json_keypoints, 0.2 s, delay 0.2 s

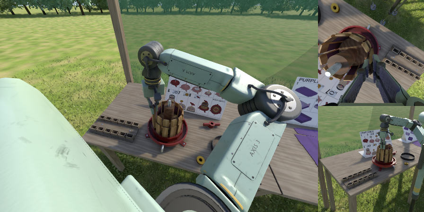R 487 294 988, 0 -1 -100, -80 60 0, 7. Base. Camera 220 51 1353, 56 45 -69, 62 -78 0
{"arm": {"points": [487.2, 294.8, 1108.0, 497.5, 286.2, 988.0, 475.9, 302.2, 988.1]}, "base": [0.0, 0.0, 0.000]}

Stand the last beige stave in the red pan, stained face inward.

{"arm": {"points": [489.3, 291.3, 1100.3, 497.4, 285.0, 980.4, 481.1, 296.7, 980.3]}}
